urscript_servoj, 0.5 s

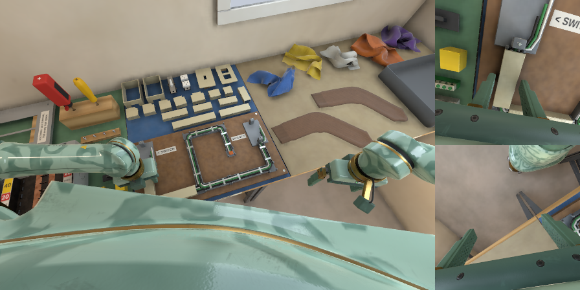R joints 58 71 -94 129 -146 83 -140, 277 -299 114, -1 0 -100, 0 100 0, 110. L joints 34 62 -85 125 62 -84 -59, 231 262 38, 1 1 -100, 42 -91 -1, 41. Torso joints 469. Base. Camera 92 8 646, 45 6 -89, 14 -99 0
servoj([1.0129, 1.2394, -1.6369, 2.2491, -2.5566, 1.4516, -2.4396]) # right
rq_move(0) # right
servoj([0.5936, 1.0802, -1.4773, 2.1887, 1.0900, -1.4663, -1.0259]) # left
rq_move(160) # left
set_torso([0.469])
set_base([0.000, 0.000, 0.0000])

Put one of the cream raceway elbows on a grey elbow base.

servoj([1.0129, 1.2385, -1.6368, 2.2481, -2.5562, 1.4518, -2.4399]) # right
servoj([0.6809, 1.1393, -1.4359, 2.2461, 1.2480, -1.5291, -1.0563]) # left
rq_move(120) # left
set_base([0.000, 0.000, 0.0001])
